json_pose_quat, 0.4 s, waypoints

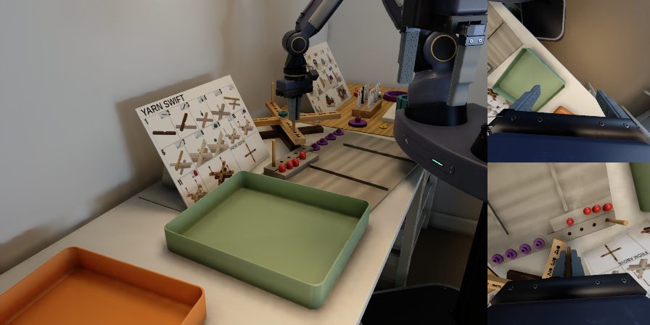R 421 -319 152, 0 1 -100, 90 43 0, 9. L 419 325 404, 0 0 -100, 0 100 0, 110. Base. Camera 749 803 540, -13 -90 -42, -99 16 -3
{"right": {"position": [0.421, -0.319, 0.152], "rotation": [0.005, -0.536, -0.844, -0.004], "gripper": 0.009}, "left": {"position": [0.419, 0.325, 0.404], "rotation": [0.001, 0.000, -1.000, 0.001], "gripper": 0.110}, "base": [0.000, 0.000, 0.000]}

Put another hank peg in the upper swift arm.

{"right": {"position": [0.318, -0.446, 0.167], "rotation": [0.002, -0.540, -0.842, -0.003], "gripper": 0.000}, "left": {"position": [0.419, 0.324, 0.404], "rotation": [0.001, 0.000, -1.000, 0.000]}}
